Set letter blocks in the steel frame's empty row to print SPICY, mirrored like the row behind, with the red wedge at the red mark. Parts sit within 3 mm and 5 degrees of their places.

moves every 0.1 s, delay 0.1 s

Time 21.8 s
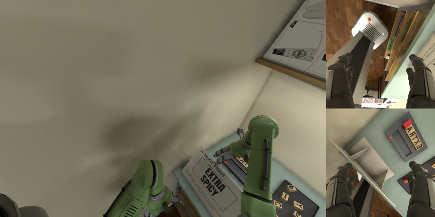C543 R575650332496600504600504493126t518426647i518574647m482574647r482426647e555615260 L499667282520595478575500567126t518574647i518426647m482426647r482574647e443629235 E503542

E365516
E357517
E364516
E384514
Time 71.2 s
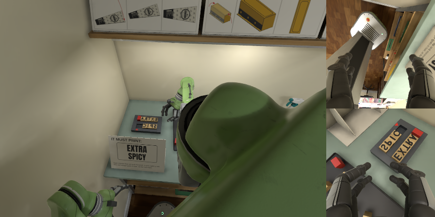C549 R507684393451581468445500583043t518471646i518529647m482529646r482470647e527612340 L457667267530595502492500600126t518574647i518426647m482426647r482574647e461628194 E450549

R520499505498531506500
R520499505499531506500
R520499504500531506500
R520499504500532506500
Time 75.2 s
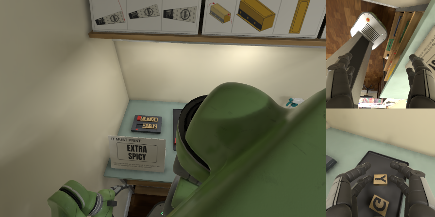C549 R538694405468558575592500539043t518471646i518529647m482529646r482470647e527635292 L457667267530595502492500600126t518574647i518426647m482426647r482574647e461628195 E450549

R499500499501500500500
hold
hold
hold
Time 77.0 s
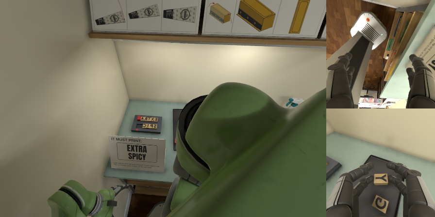C549 R537686405467557575591500541027t518478647i518521646m482524647r482476647e526633290 L457667267530595502492500600126t518574647i518426647m482426647r482574647e461628195 E450549

R460489490501484499500m500497500
R449495487501479499500m500496500r500503499
R443498486501477499500m500496499
R441499485502476499500r500504499
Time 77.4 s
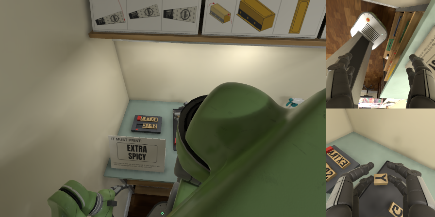C549 R521681401453557567581497559028t518478647i518522646m482523647r482476647e525632288 L457667267530595502492500600126t518574647i518426647m482426647r482574647e461628195 E450549

R441499485502475499500
R440499485502475499500m500496499
R440500485502476499500
R441499485502476499500r500505499
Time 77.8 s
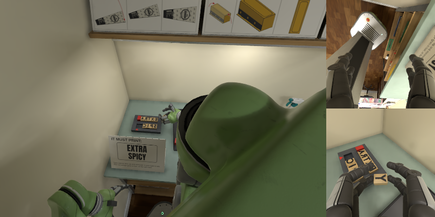C549 R492681394432557546552493585028t518478647i518522646m482523647r482476647e523632290 L457667267530595502492500600126t518574647i518426647m482426647r482574647e461628195 E450549

R442500484502476499500
R444500485502477500500m500496498
R450502487502479500500r500506498
R462505490501484500500m500495498
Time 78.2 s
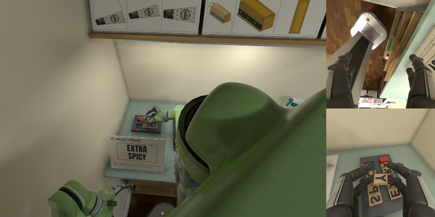C549 R468681387422557524522490597028t518478647i518522646m482523647r482476647e520632297 L457667267530595502492500600126t518574647i518426647m482426647r482574647e461628195 E450549

R474507493501489501500
R486507495500494501500
R495505498500497500500r500506499
Rm500494499
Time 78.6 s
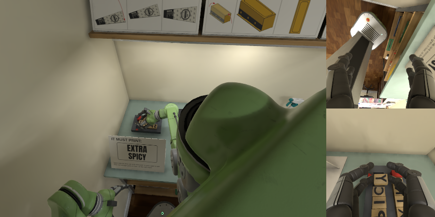C549 R459684384419557513509490599028t518478647i518522646m482523646r482477646e519632301 L457667267530595502492500600126t518574647i518426647m482426647r482574647e461628195 E450549

hold
R500500499
hold
Rm500493498
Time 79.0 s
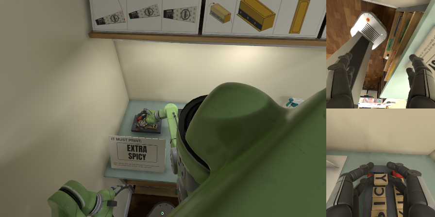C549 R458685384419557512508489599028t518478647i518522646m482523647r482477647e518632302 L457667267530595502492500600126t518574647i518426647m482426647r482574647e461628195 E450549

hold
R501499499r500507498
R502502497501500501500
R502505496502500502500
R501506497501500500500
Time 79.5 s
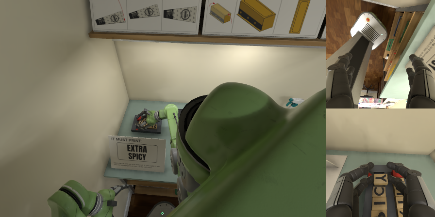C549 R459686384418556513508489599028t518478647i518522646m482523647r482477647e519632301 L457667267530595502492500600126t518574647i518426647m482426647r482574647e461628195 E450549

R500506499m500492498
R499505500500500498500
R499504499500500498500r500508498
R499501497500500498500
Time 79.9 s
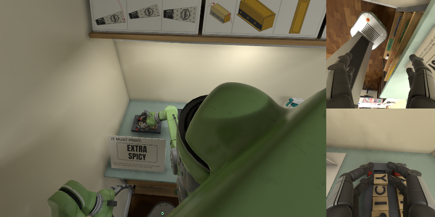C549 R459688384419558513508488599028t518478647i518522646m482523647r482477647e518633301 L457667267530595502492500600126t518574647i518426647m482426647r482574647e461628195 E450549

R500501496
R501501498498500500500
R502501500495500501500
R502501502493500501500
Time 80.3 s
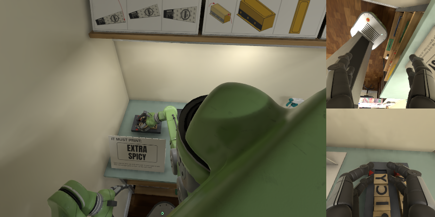C549 R459689383420559512507490599028t518478647i518522646m482523647r482477647e518633302 L457667267530595502492500600126t518574647i518426647m482426647r482574647e461628195 E450549

R503501503493500500500m500491499
R502500502496500500500
R501500500m500491498r500509498
hold
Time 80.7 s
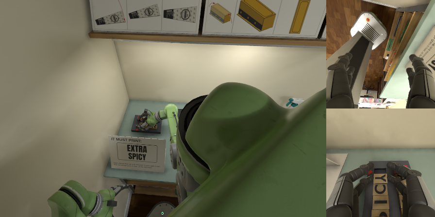C549 R459690384420559507507498600028t518478647i518522646m482522647r482476647e518632306 L457667267530595502492500600126t518574647i518426647m482426647r482574647e461628194 E450549

hold
R500499499r500510497
Rm500492497
Rr500511497
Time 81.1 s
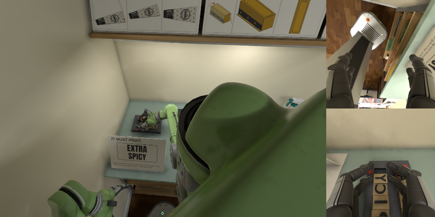C549 R459690384420559507508498600028t518478647i518522646m482522647r482476647e518632306 L457667267530595502492500600126t518574647i518426647m482426647r482574647e461628195 E450549

hold
Rt500498499i500503500m500495497r500509497
Rt500493500i500508500m500501498r500503498
Ri500507500m500502498r500502498
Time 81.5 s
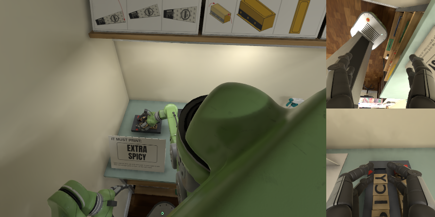C549 R459690384420559507508498600031t518476646i518523647m482523646r482477647e518632306 L457667267530595502492500600126t518574647i518426647m482426647r482574647e461628195 E450549

Rm500502499r500500498
Rm500503500r500500499
Rm500504501r500499499
Rm500504501r500498500
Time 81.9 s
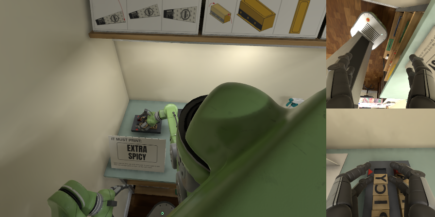C549 R459690384420559507508498600042t518471647i518529647m482526645r482475645e518632306 L457667267530595502492500600126t518574647i518426647m482426647r482574647e461628195 E450549

Rr500497501
Rm500504501r500496501
Rr500497501
Rm500504502
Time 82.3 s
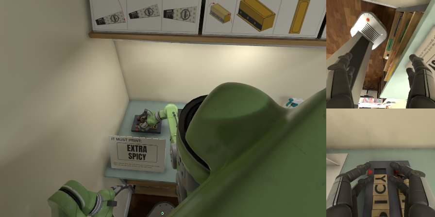C549 R459690384420559507508498600042t518471647i518529647m482527646r482472646e518632306 L457667267530595502492500600126t518574647i518426647m482426647r482574647e461628195 E450549

R500499499m500505502
R500496499
R501493499
R504488497499501499500m500502500
R509483494499501497500m500499499
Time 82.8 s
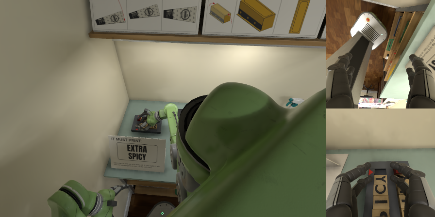C549 R459689384420559507508498600042t518471647i518529647m482531648r482471646e518631306 L457667267530595502492500600126t518574647i518426647m482426647r482574647e461628195 E450549

R519482489500501494500m500498499
R530486483499502490500
R540491478498503487500
R547495475498503484500
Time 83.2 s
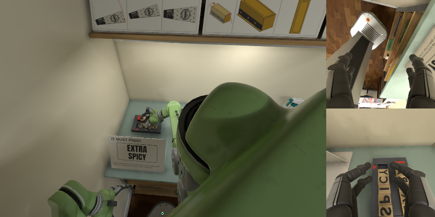C549 R467683380425566509510498599042t518471647i518529647m482530647r482471646e520630299 L457667267530595502492500600126t518574647i518426647m482426647r482574647e461628194 E450549

R551497473497503483500
R552498472497503483500
R552499473497503482500
R552499473496503482500
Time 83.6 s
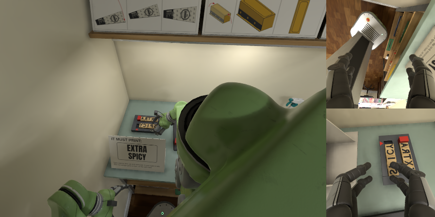C549 R488682370443582510515498599042t518471647i518529647m482530647r482471646e522627287 L457667267530595502492500600126t518574647i518426647m482426647r482574647e461628195 E450549

R549500475496503483500
R544502477496503485500
R534505482497502488500
R523507488498501492500
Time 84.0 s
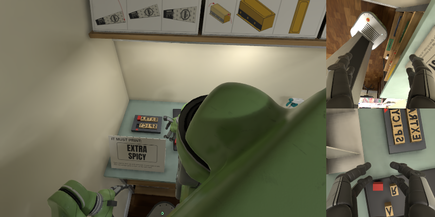C549 R511682359466594508520499598042t518471647i518529647m482530647r482471646e521624278 L457667267530595502492500600126t518574647i518426647m482426647r482574647e461628195 E450549

R512508493499500495500
R505506497499500498500
R501504499
hold
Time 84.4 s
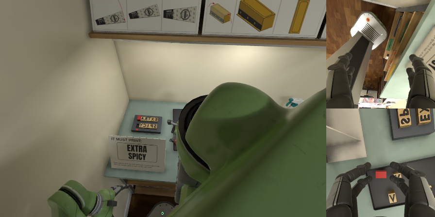C549 R516685357471596507520499598042t518471647i518529647m482530647r482471646e521624277 L457667267530595502492500600126t518574647i518426647m482426647r482574647e461628195 E450549

hold
hold
R500505500
R500510500
R500514500500500499500e500509500
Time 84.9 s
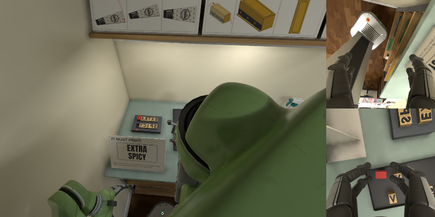C549 R516686357471596506520500598042t518471647i518529647m482530647r482471646e521625277 L457667267530595502492500600126t518574647i518426647m482426647r482574647e461628195 E450549

R500514500
R500512500
R500509499
R500507499
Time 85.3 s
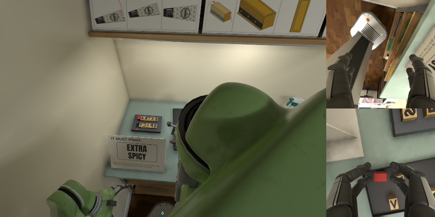C549 R516691357472596506520500598042t518471647i518529647m482530647r482471646e521627277 L457666267530595502492500600126t518574647i518426647m482426647r482574647e461627195 E450549

R500503499
hold
hold
Rt500506500i500495500m500495500r500504500
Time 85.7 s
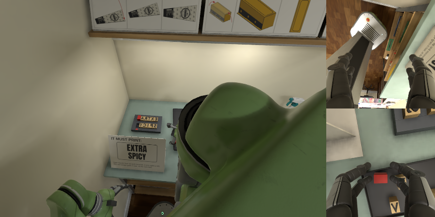C549 R516693357472596506520500598042t518471647i518529647m482530647r482471646e521627277 L457666267530595502492500600126t518574647i518426647m482426647r482574647e461627195 E450549

hold
Rt500505500i500495500m500495500r500504500
Ri500499500m500498500r500501500
Rt500506498i500492498m500492498r500507498
Rt500501500i500498500m500497500r500501500
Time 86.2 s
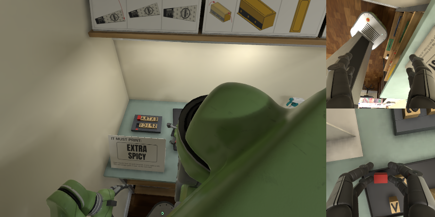C549 R516693357472596506520499598031t518477647i518524647m482525647r482475646e521627277 L457666267530595502492500600126t518574647i518426647m482426647r482574647e461627195 E450549

R500498499t500503499i500497499m500496499r500503499
R500494499t500498501i500502501m500499500r500502501
R500488500i500501501
R500481500m500498500r500503501
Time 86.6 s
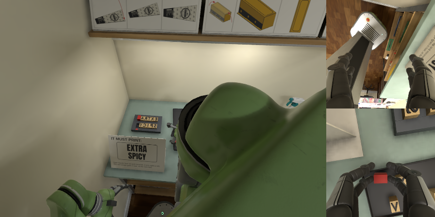C549 R516692357472596506520499598025t518480646i518521646m482523647r482476646e521627277 L457666267530595502492500600126t518574647i518426647m482426647r482574647e461627195 E450549

R496477502t500499500
R490476506r500504500
R479480514501499500500r500504499
R468486524501498500500m500497500
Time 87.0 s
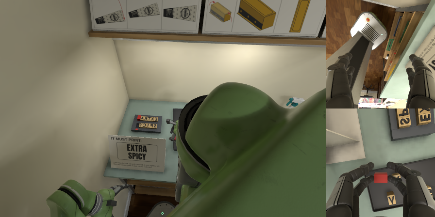C549 R513682359472596507520499598028t518478647i518522647m482524647r482476648e521624279 L457666267530595502492500600126t518574647i518426647m482426647r482574647e461627195 E450549

R458493531501497500500m500496499
R452497536502497500500r500504498
R448499536503498500500
R446499535503498500500m500495499
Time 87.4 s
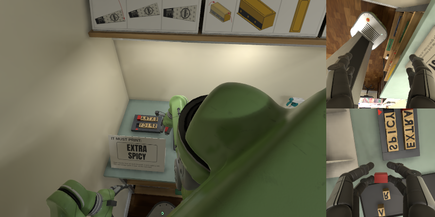C549 R495680372473596507516497599028t518478647i518522647m482524647r482477647e519623293 L457666267530595503492500600126t518574647i518426647m482426647r482574647e461627195 E450549

R445499529503497500500
R443498522504497501500m500495498
R442499513504497501500m500494498
R443501504504496500500r500505499
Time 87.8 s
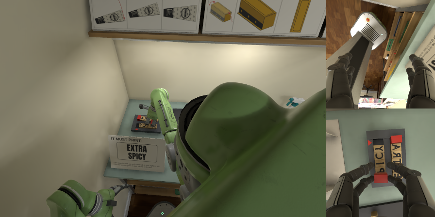C549 R474680383473596509513494599028t518478647i518522647m482524647r482477647e514622303 L457666267530595502492500600126t518574647i518426647m482426647r482574647e461627195 E450549

R451503499503496500500
R463505498503498501500
R477507499502499501500
R490507499
